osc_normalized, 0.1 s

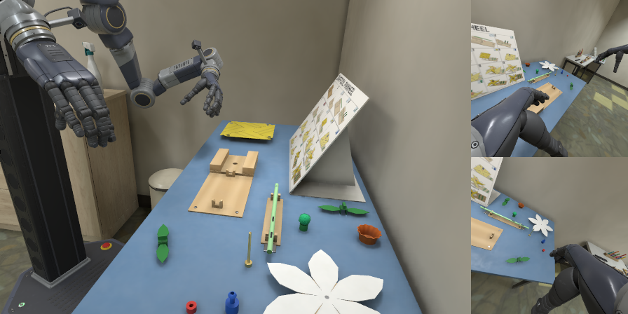R 504 -211 1020, 0 0 -100, 100 0 0, 96, tips 15 -12 123, 21 106 124, 4 106 125, -13 107 122, -28 104 102. L 394 250 954, -21 -76 -62, -97 26 0, 96, tips 15 12 123, 21 -106 124, 4 -106 125, -13 -107 122, -28 -104 102. Base. Camera 952 -508 1182, -44 81 -39, 87 48 3

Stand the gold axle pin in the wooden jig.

[-0.007, 0.001, 0.003, 0.000, 0.000, 0.000, -1.00, 0.000, 0.000, 0.000, 0.000, 0.000, 0.000, 0.000, 0.000, 0.000, 0.000, 0.000, 0.000, 0.000, 0.000, 0.000, -0.006, 0.000, 0.003, -0.004, -0.001, 0.001, -1.00, 0.000, 0.000, 0.000, 0.000, 0.000, 0.000, 0.000, 0.000, 0.000, 0.000, 0.000, 0.000, 0.000, 0.000, 0.000, 0.024, -0.001, 0.011]
